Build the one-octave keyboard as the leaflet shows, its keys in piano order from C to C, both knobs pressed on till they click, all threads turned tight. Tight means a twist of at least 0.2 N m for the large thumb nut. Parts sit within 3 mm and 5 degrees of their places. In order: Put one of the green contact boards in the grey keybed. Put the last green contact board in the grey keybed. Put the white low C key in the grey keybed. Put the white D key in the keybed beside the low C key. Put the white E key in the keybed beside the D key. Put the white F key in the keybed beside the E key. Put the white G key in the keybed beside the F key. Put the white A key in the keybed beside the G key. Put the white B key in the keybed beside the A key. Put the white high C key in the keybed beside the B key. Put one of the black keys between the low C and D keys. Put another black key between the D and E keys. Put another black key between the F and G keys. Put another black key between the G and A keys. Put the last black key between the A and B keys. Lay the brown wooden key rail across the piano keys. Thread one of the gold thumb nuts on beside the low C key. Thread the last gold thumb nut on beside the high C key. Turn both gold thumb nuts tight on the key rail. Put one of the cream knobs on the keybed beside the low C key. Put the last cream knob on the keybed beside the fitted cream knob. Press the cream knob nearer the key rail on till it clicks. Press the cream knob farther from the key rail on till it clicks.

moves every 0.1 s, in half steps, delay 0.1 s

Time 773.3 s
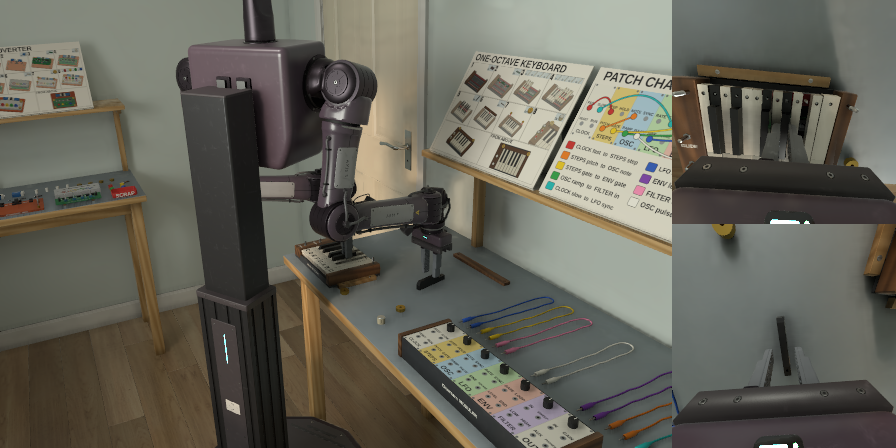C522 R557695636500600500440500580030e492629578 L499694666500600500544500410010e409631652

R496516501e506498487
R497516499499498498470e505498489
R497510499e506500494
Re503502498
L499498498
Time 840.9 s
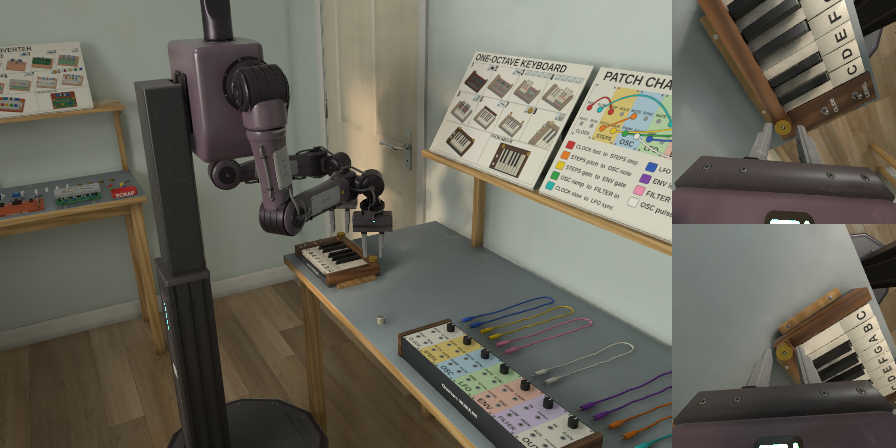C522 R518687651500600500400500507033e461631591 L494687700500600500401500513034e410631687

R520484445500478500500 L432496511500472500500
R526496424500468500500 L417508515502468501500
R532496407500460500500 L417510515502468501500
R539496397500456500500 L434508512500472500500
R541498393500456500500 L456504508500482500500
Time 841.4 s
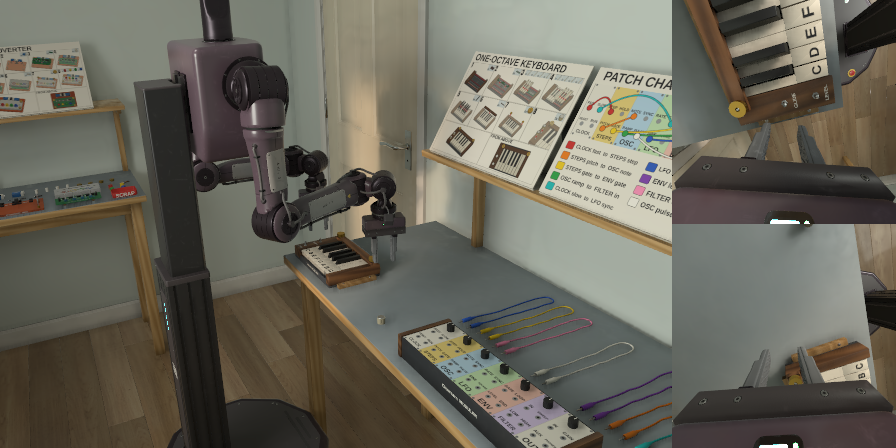C522 R527683629500600500403500474038e456631581 L473687704500600500401500485038e391629680

R540498395500458500500 L478502505500490500500
R541496398498458499500
R536496408499462497500
R529496423500468496500
R521496443499476493500
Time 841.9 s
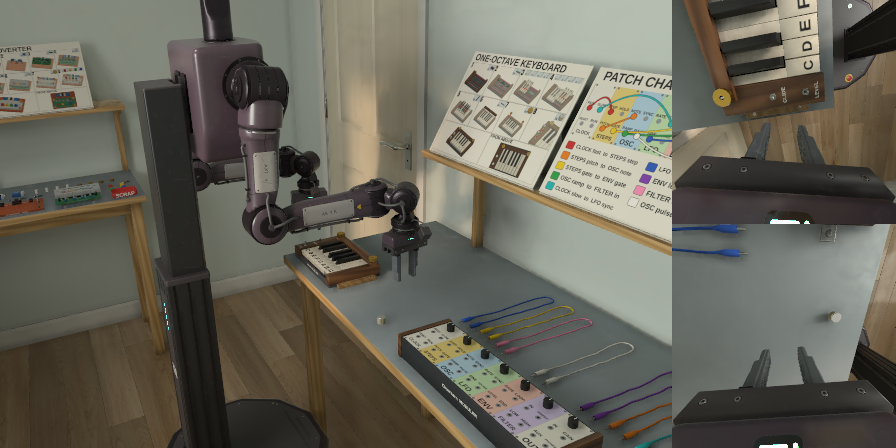C522 R537683603501600501419501441038e451631583 L471687705500600500402500480038e389629679

R513496464499484493500
R506496483498492495500
R501498494
R499498497500500500500
hold
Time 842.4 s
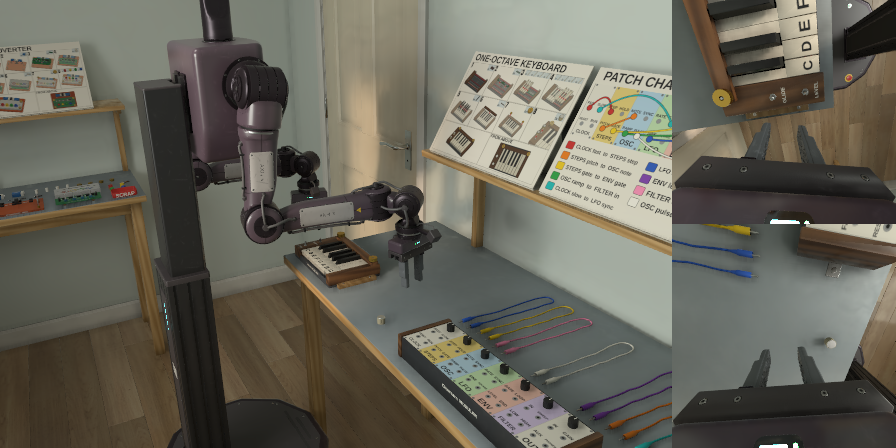C522 R539682597504600501424504435038e450631584 L471687704500600500402500481038e389629679

hold
R497500501 B500499500
B500494501
B499488503
B498482505
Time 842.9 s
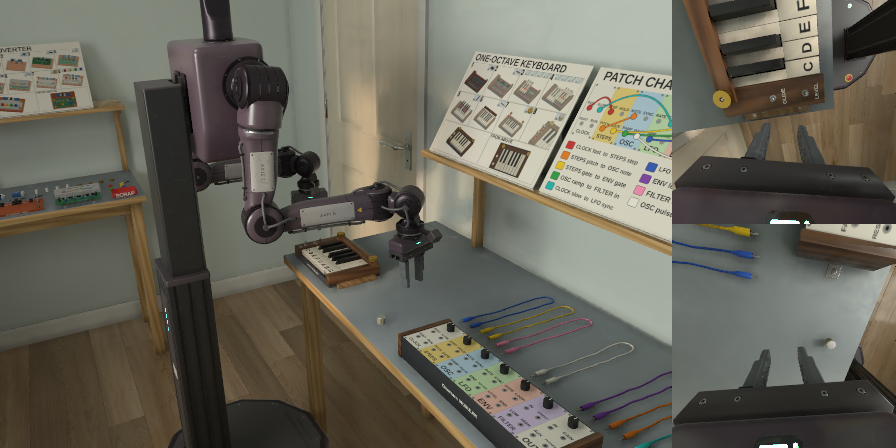C522 R540682596504600500424504435038e451631582 L471687703500600500402500480038e390629677

L499498493 B498476506
B497470507
B497464508
B497459510
B497455511
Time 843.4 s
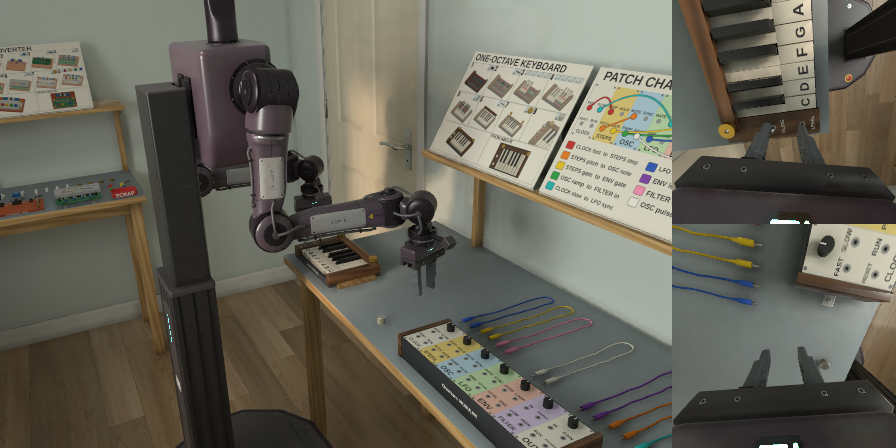C522 R548682583504600501426504432038e459631566 L475687688500600500403500477038e395629660

B496451512
B496447513
B495444514
B495441514
B495439515
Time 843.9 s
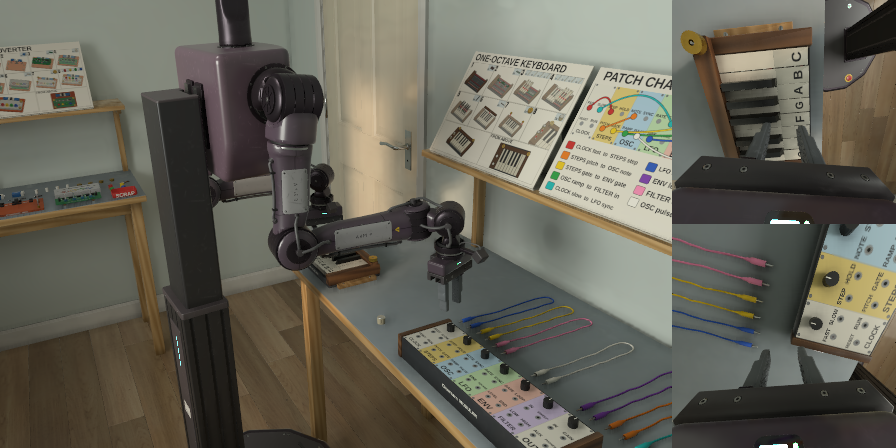C522 R560682565504600501430504429038e470631546 L483687666500600500404500473038e402629637

B495437515
B495436516
B496435516
B496435516
B495436515
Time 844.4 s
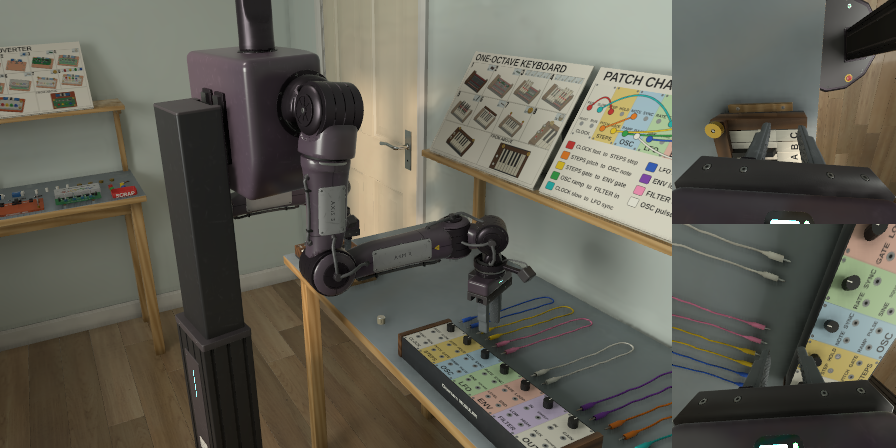C522 R580682538504600501434504425038e493631512 L496687634500600500406500466038e419629597

B495438515
B495439515
B495442514
B495445513
B496448513
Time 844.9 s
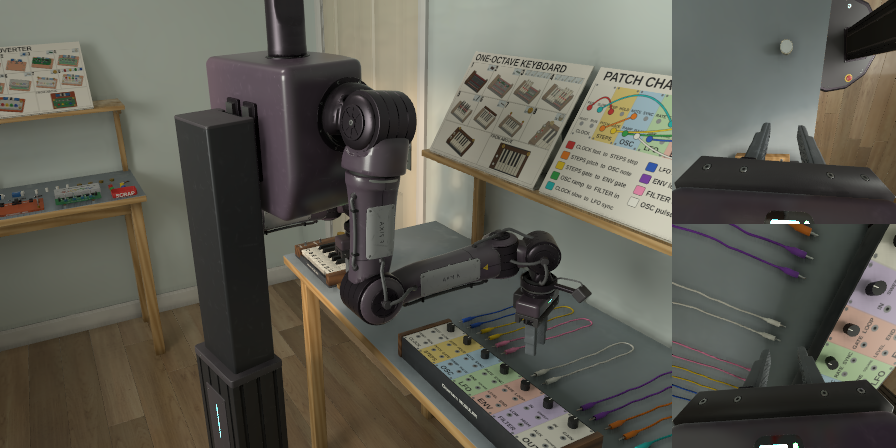C522 R596683518504600502438504421038e509631490 L507687610500600500408500462038e430629572

B496452512
B497457510
B497461509
B497466508
B497472507
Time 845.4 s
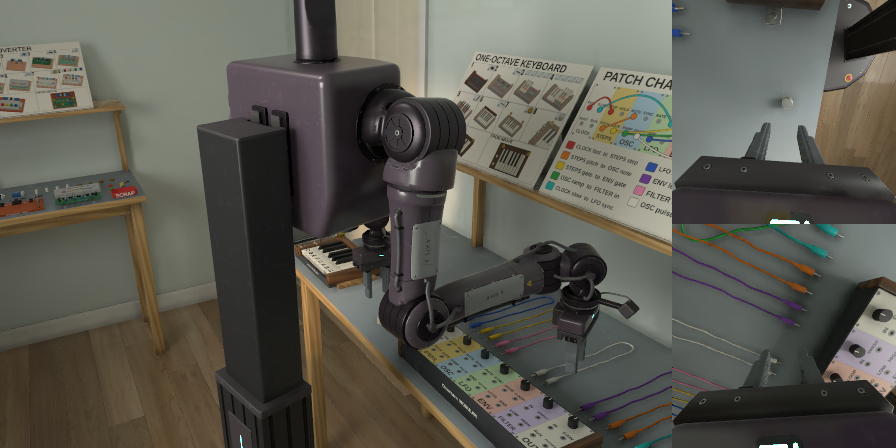C522 R611683502504600502442504419038e527631468 L518687590500600500409500458038e445629546

B498478506
B499483504
B499490502
hold
hold
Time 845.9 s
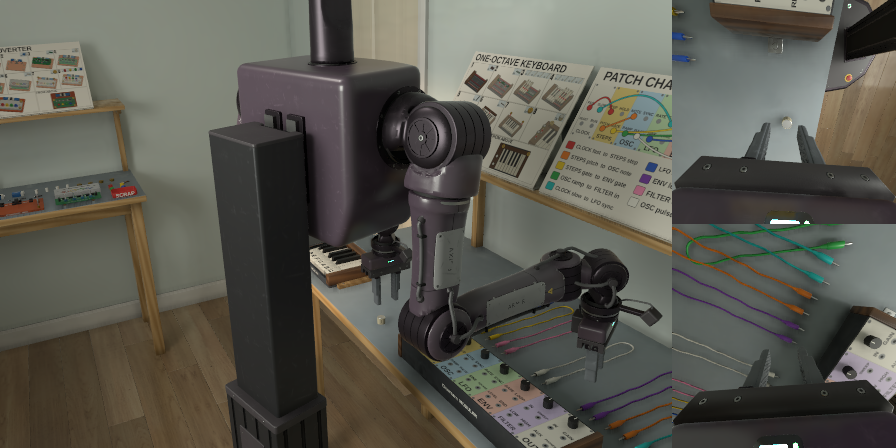C522 R615683497504600502443504418038e532631462 L522687583500600500410500457038e448629539

hold
hold
hold
hold
R506502490 L497508500
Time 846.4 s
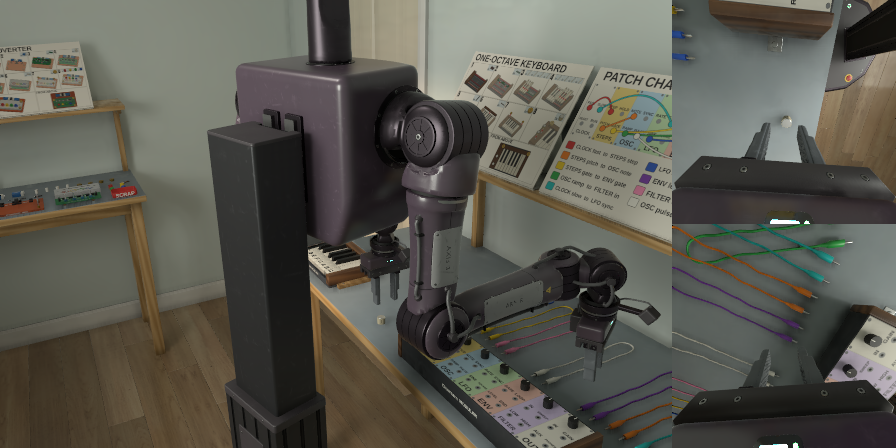C522 R615682498504600502443504418038e532631462 L521687584500600500410500457038e448629539

R514504480 L492520503
R529508467 L488532508
R544512451499498502500 L488540508
R560518433 L492536503
R572520422499500502500 L497526500500498500500
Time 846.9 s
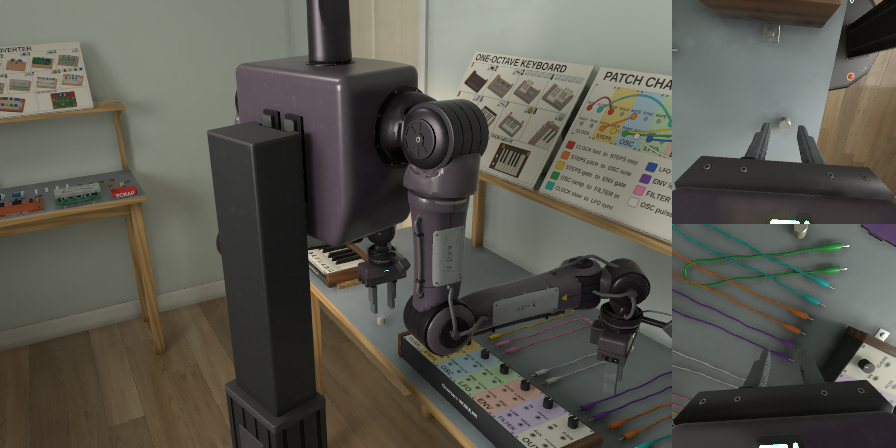C522 R623685488503600501444503418038e535631465 L519695585500600500410500457038e445629545

R574522416499500502500 L498512499
R574522416499498502500
R573520418
R569518422499500502500
R556518435
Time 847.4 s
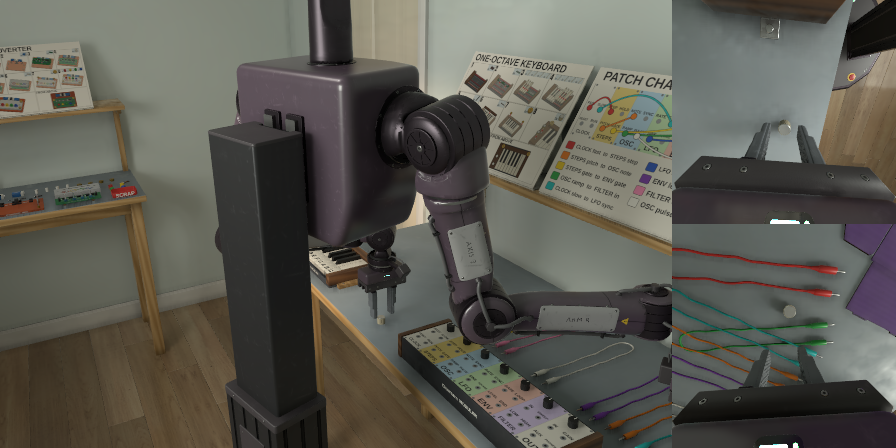C522 R644692466501600501444501417038e552629469 L519697585500600500410500456038e443629548

R542516451
R522518474
R508518491
R498512499
R497502500500500500500
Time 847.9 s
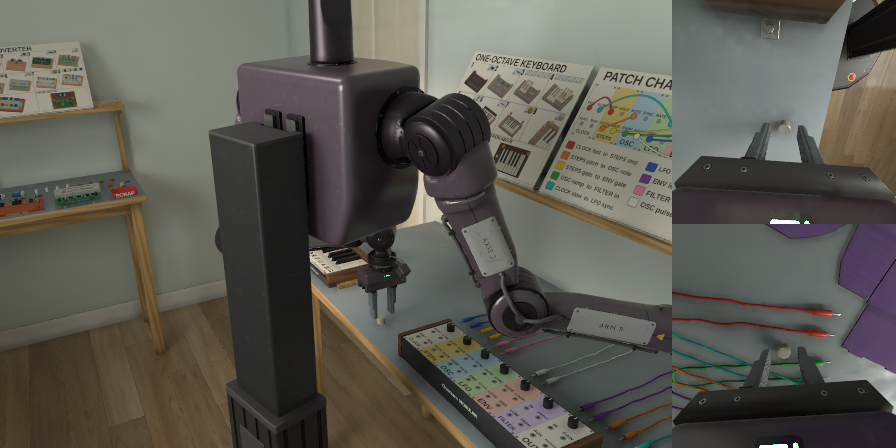C522 R653698457500600500444500417038e565625468 L519697585500600500410500456038e443629547

R497498500
hold
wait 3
L496500502
R497496500
hold
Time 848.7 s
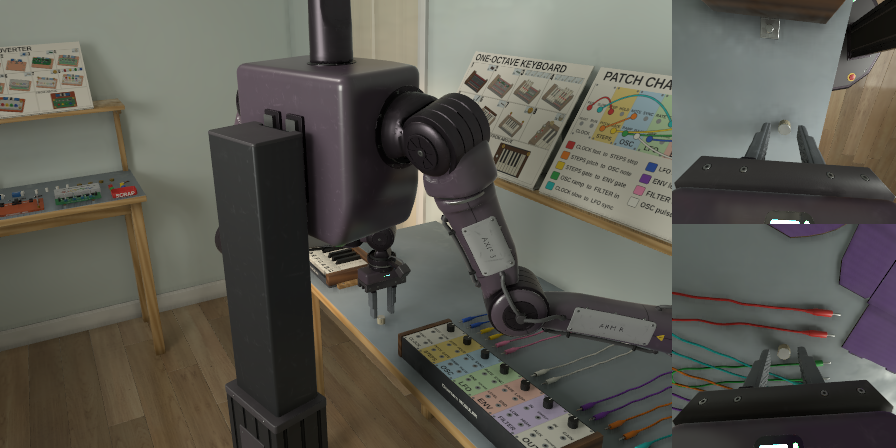C522 R653698457500600500444500417038e565625468 L519697585500600500410500456038e443629547

hold
L499500502
R496500502 L499502502
R495506503 L495508503
R495514503498500499500 L493516505
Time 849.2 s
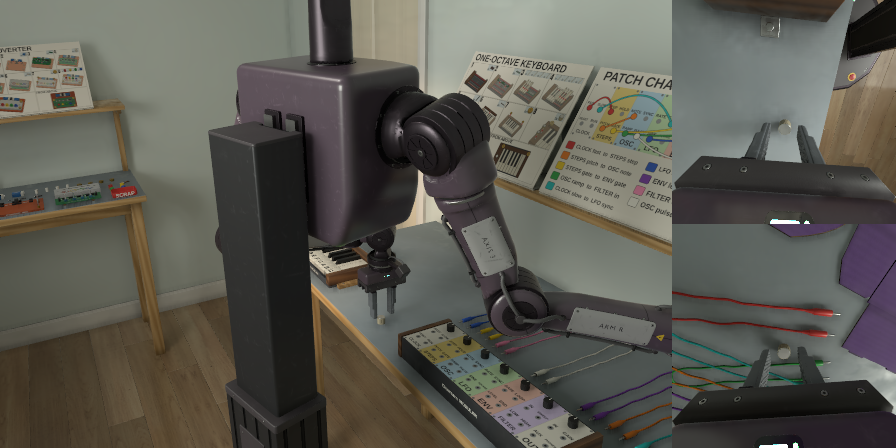C522 R652698457500600500444500417038e565625468 L519698586500600500410500456038e443629548

R495516503 L495520503498502499500
R496516502500500500462 L497520500498502499462
R497510500 L497512500
R498502499
hold
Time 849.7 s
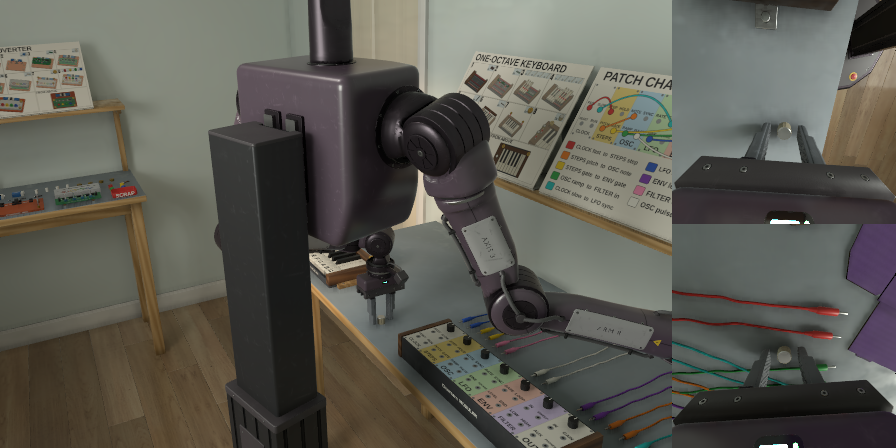C522 R652702458500600500444500417025e565625469 L519702586500600500410500457030e442628551

hold
hold
R497494500 L498498499
R497484500 L498490499
R496470502500498500500 L498478499
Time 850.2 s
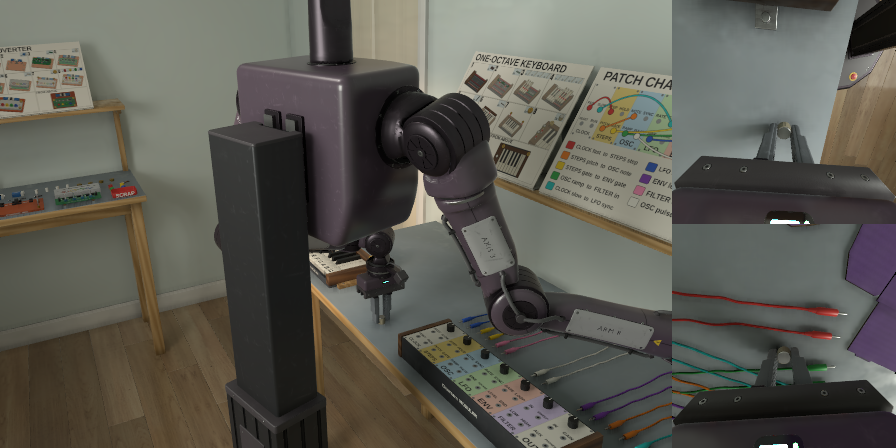C522 R652701458500600500444500417018e565625468 L519701586500600500410500456019e442628550

R490458505500496500500 L498462499
R480452514500492500500 L504450495
R459462533500482500500 L524454484
R438478555500470500500 L545462472
R420484571498462499500 L552468470
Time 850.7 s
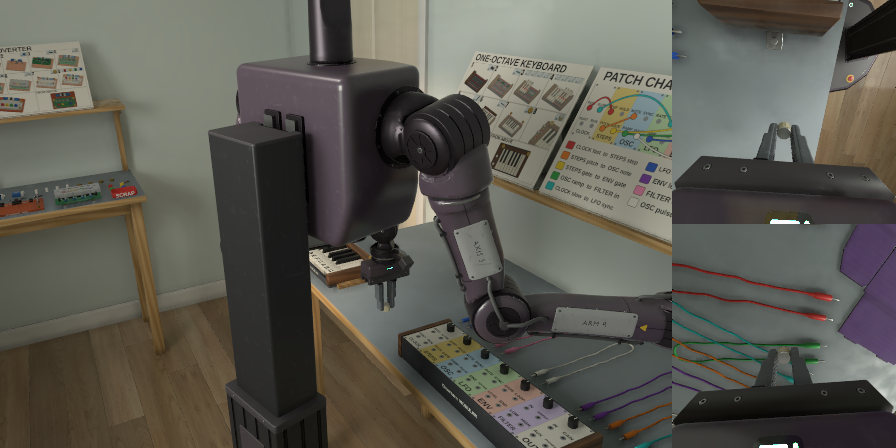C522 R644691465501600500457500410018e554629468 L524690582500600500410500457019e449629543

R408482580500456497500 L550474472
R404480581500454497500 L535482477
R403480583500454497500 L520488486
R403482583501454498500 L508492494
R404482581503454497500
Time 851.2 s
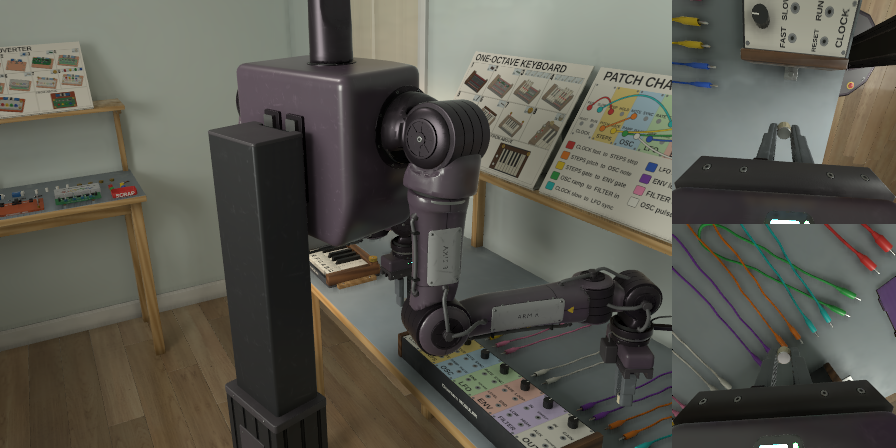C522 R621687485504600500494500400018e533631465 L533686578500600500410500457019e454630543

R406482583503454497500
R407482581501454498500 L498500499
R419484570501460498500
R435488558501468498500
R455492540501478498500
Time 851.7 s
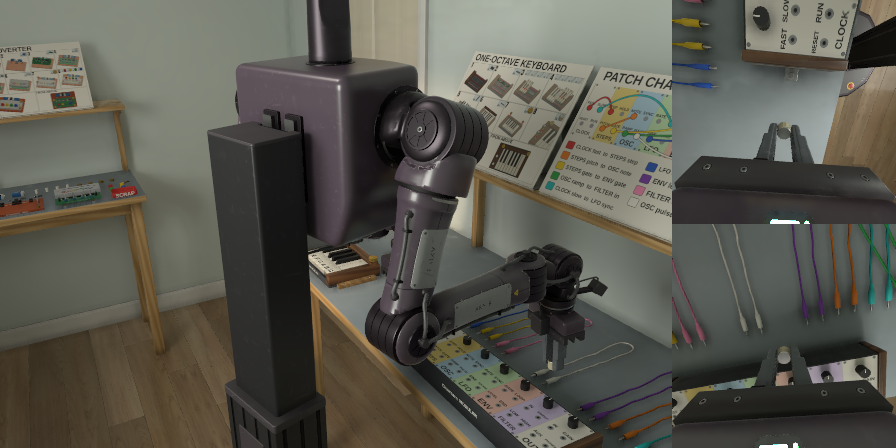C522 R596682506506600503535501406018e519628455 L533686578500600500410500457019e455630543

R472494523501486498500
R485496511
hold
hold
hold
hold
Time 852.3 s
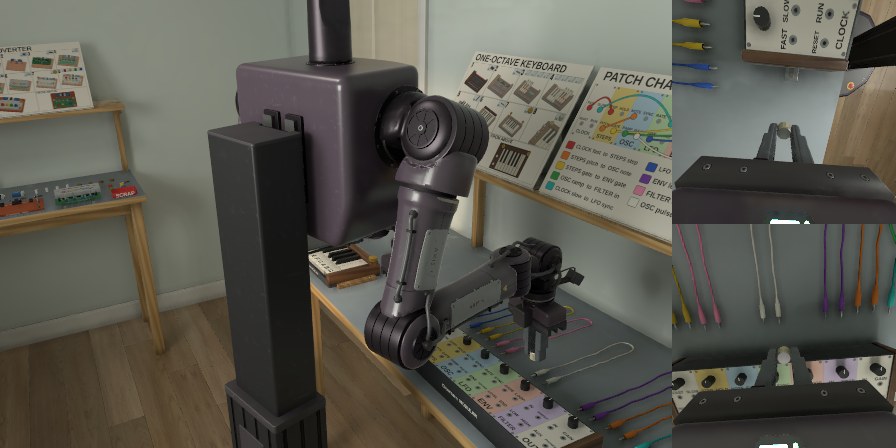C522 R591681511506600504543501410018e518627451 L533686578500600500410500457019e455630543

hold
R501500498
L498500499
hold
R498500499
L498498499
hold
B501504500
B502510500
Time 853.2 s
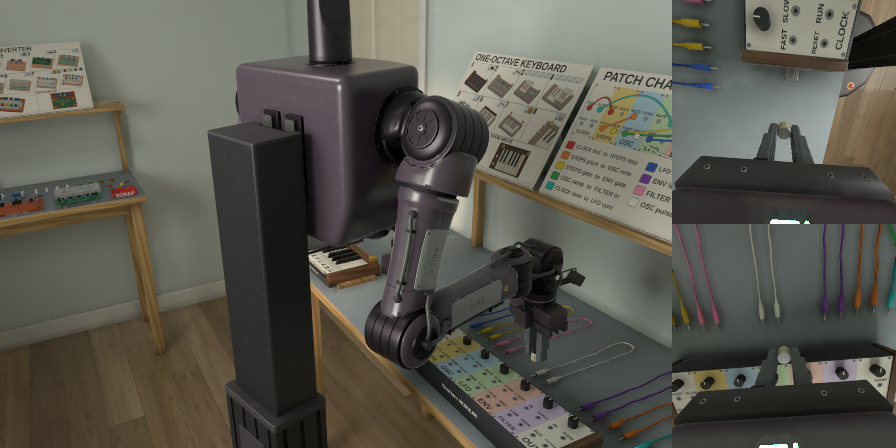C522 R592681511506600504543501410018e518628451 L533686577500600500410500457019e455630543

B503517500
B505523500
B506529500
B507535500
B508541501
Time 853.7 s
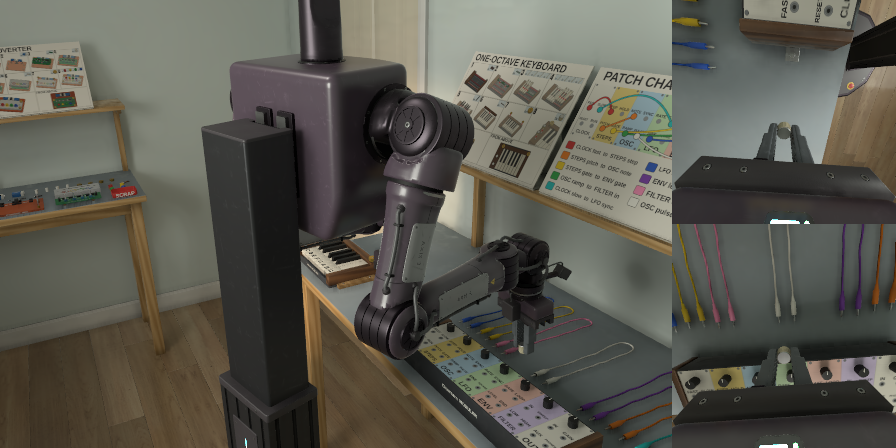C522 R586681520506600504543501410018e513628460 L528686586500600500410500457019e450630552

B509546501
B510551500
B511555500
B512559500
B513561501
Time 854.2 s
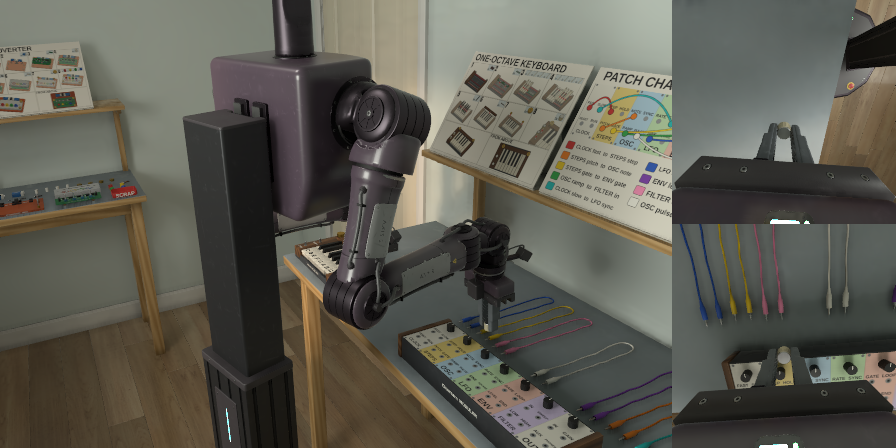C522 R571681546506600504543501410018e497628490 L513686613500600500410500456019e433630582

B513563501
B513565501
B514567500
B514568500
B513567500
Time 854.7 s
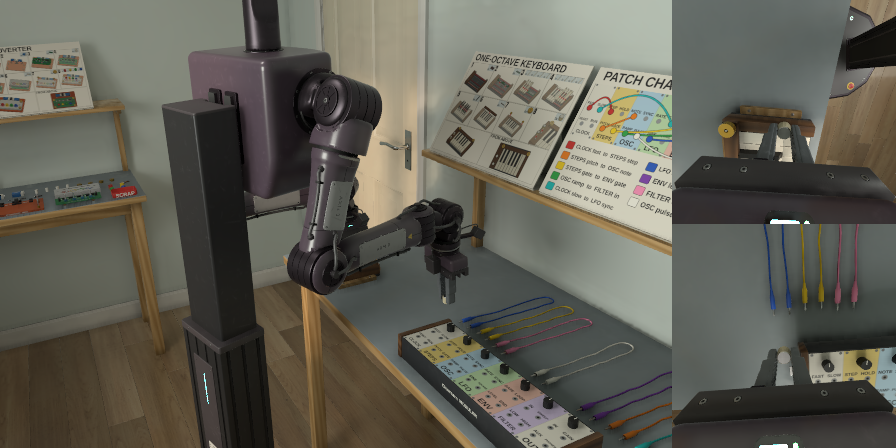C522 R555681575506600504543501410018e482628516 L497686642500600500410500456019e418630607

B513566501
B513564501
B513562500
B512559500
B511555500
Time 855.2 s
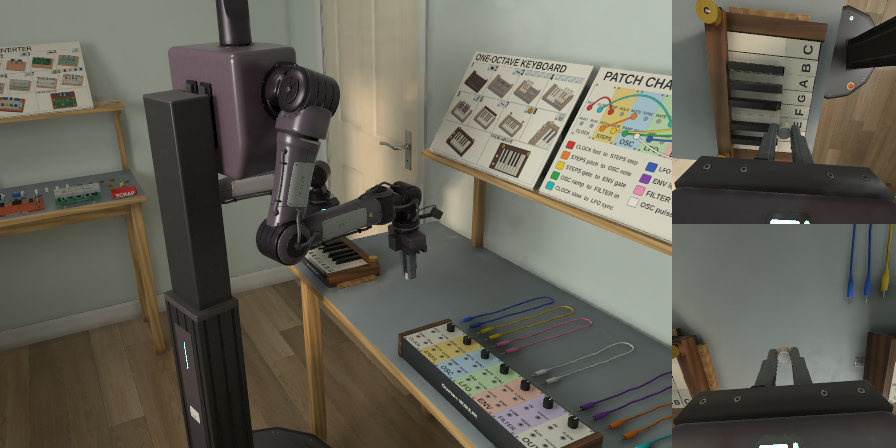C522 R535681611506600504543501410018e461628554 L477686677500600499410500456019e396630645

B510551501
B510547500
B509541500
B507536500
B506530501
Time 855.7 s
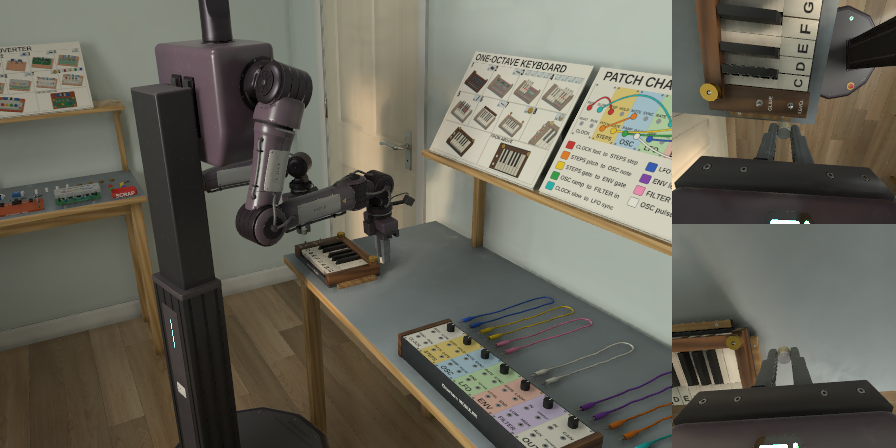C522 R522681635506600504543501410018e448627576 L463686701500600499410500456019e384630667

B505524500
B503517500
B502510500
hold
hold
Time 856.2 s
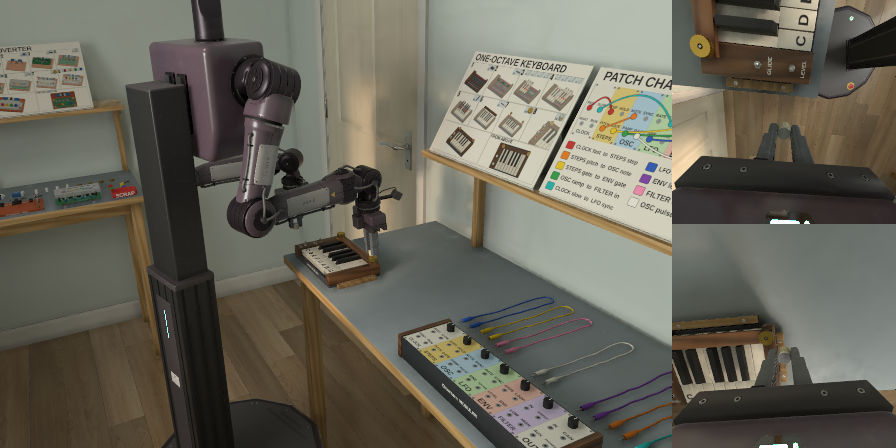C522 R516681644506600504543501410018e444627583 L458686710500600499410500456019e380630675

hold
hold
hold
hold
L505498494
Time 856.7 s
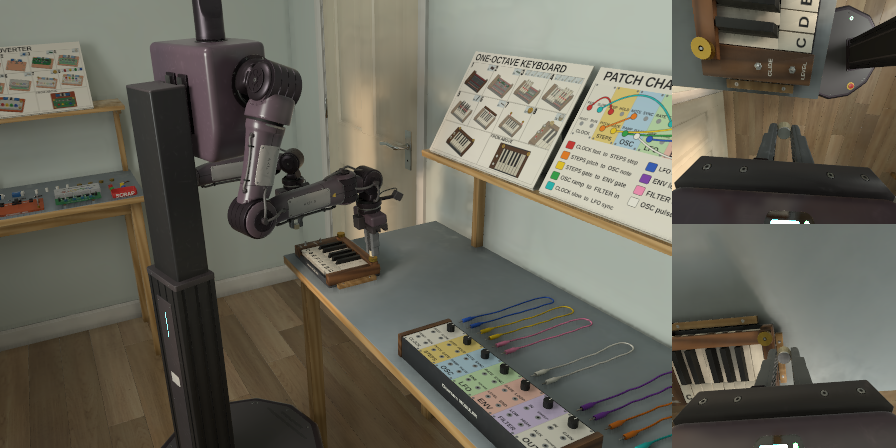C522 R517681643506600504543501410018e444628583 L458686709500600500410500456019e380630674

L517496483
L533492471
L548488460
L560486452
L564488447
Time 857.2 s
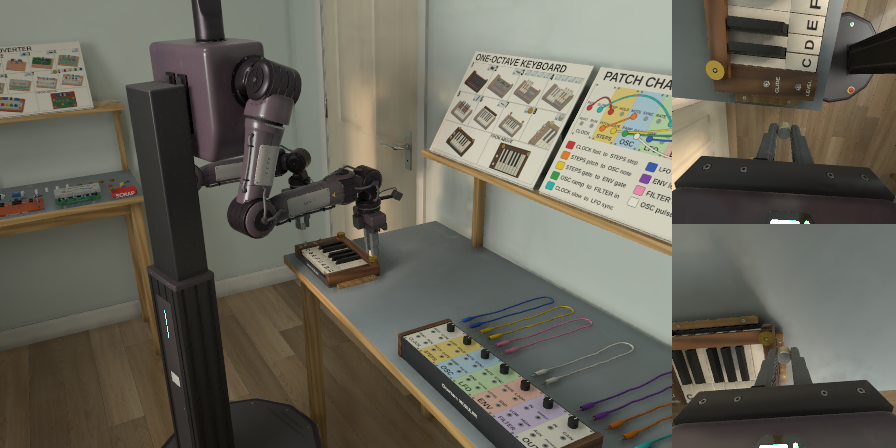C522 R517681643506600504543501410018e444628583 L466684704500600500410500456019e384631677

L555492455
L539500467
L519510482
L504516493
L498514499
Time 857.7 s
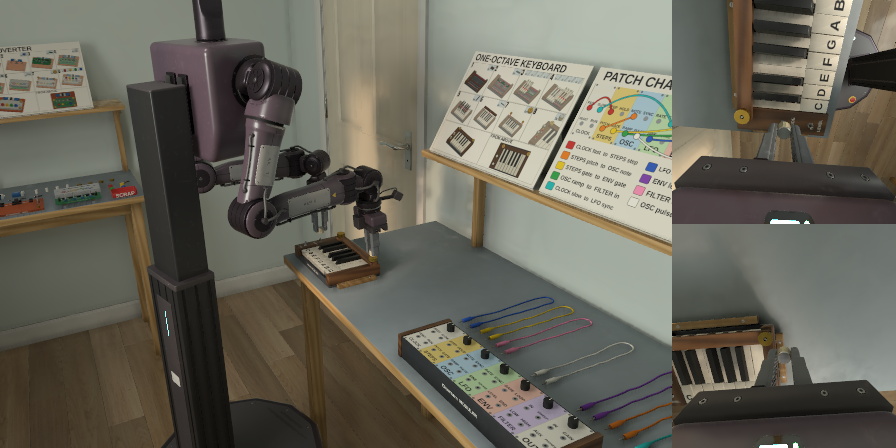C522 R517681643506600504543501410018e444627583 L479684693500600500410500456019e392631681

L497510500
L497506500
L498504499
hold
hold
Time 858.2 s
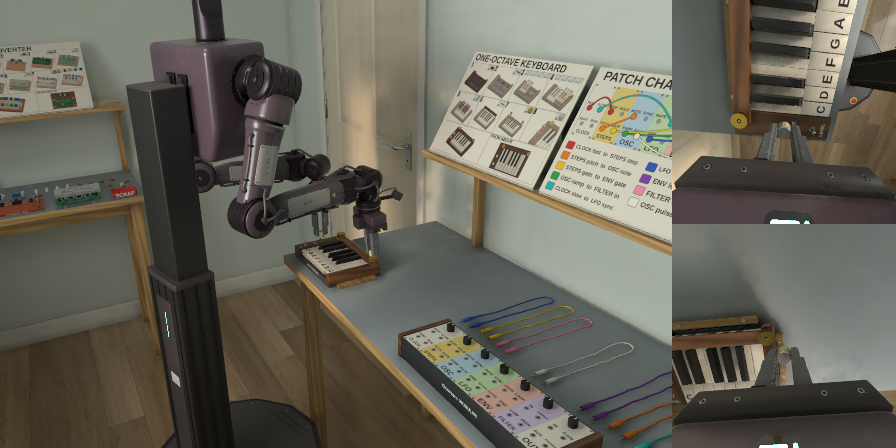C522 R517681643506600504543501410018e444627583 L479687693500600500410500456019e392631682

hold
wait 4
L496500505
L494500510
L492502512
L493502508
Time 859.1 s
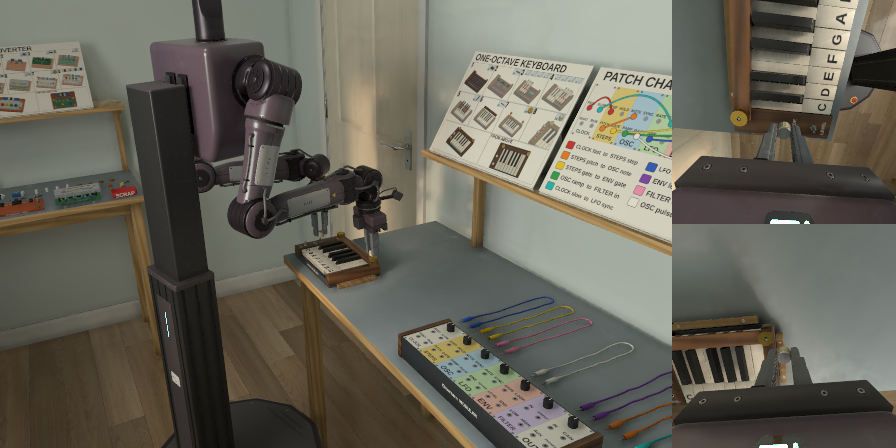C522 R517681643506600504543501410018e444628583 L478687695500600500410500456019e392631682

L496506505
L497508503
L497506500
L498506499
L498508499
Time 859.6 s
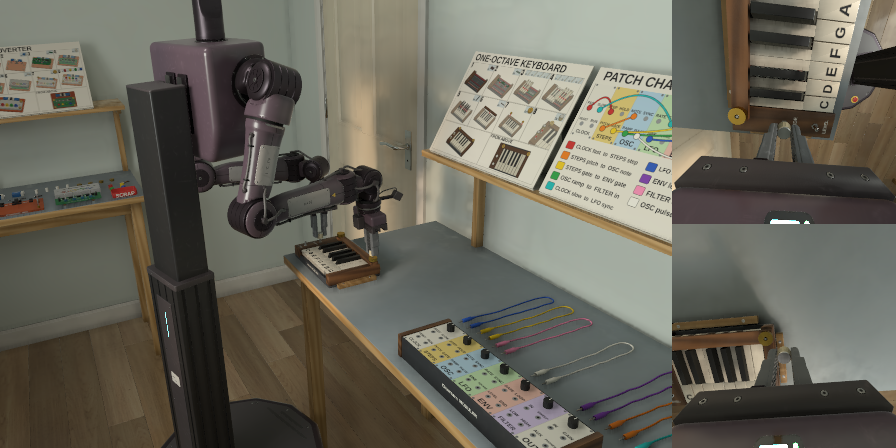C522 R517681643506600504543501410018e444628583 L478689696500600500410500456019e391631683

L497508500
L497508500
L500508500
hold
hold
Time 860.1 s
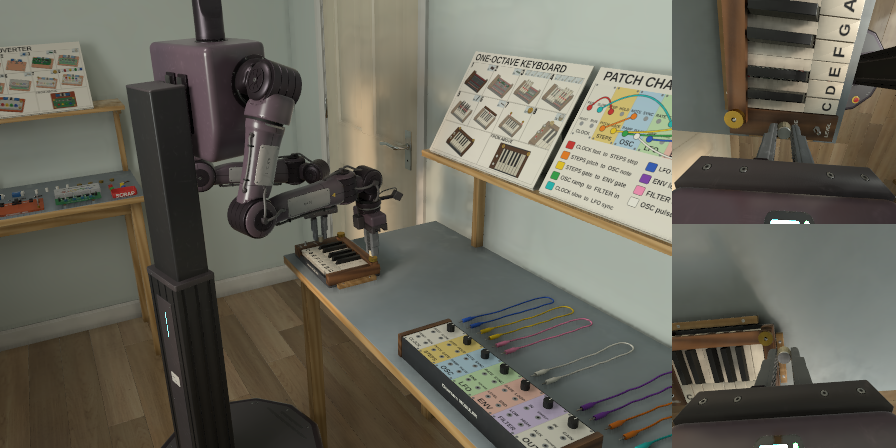C522 R517681643506600504543501410018e444627583 L478691696500600500410500456019e391631685

hold
hold
hold
hold
hold
L498498499500500500510
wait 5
L498494499
L497486500
